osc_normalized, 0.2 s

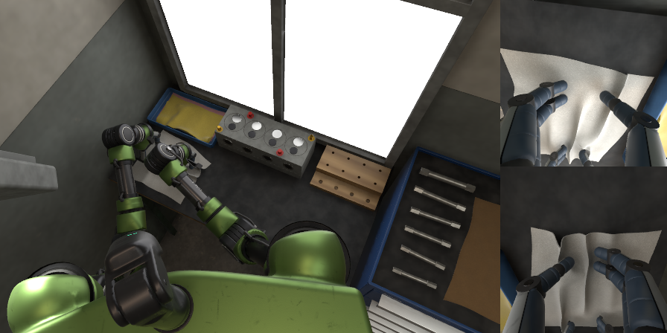R 578 72 22, 0 0 -100, -82 57 0, 28, tips 0 -22 145, 12 24 148, -12 22 147. L 676 196 27, 0 0 -100, 82 -58 0, 47, tips 0 33 146, 12 -32 147, -12 -31 147. Base. Camera -48 -148 1247, 44 0 -90, -15 -99 -7

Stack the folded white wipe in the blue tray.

[-0.010, 0.016, -0.017, 0.000, 0.000, 0.000, 0.61, 0.000, 0.000, 0.000, 0.000, -0.007, -0.007, 0.000, 0.000, 0.000, -0.002, -0.006, 0.012, 0.000, 0.000, 0.000, 0.35, 0.000, 0.000, 0.000, 0.000, 0.000, 0.000, 0.000, 0.000, 0.000, 0.000, 0.000, 0.000]
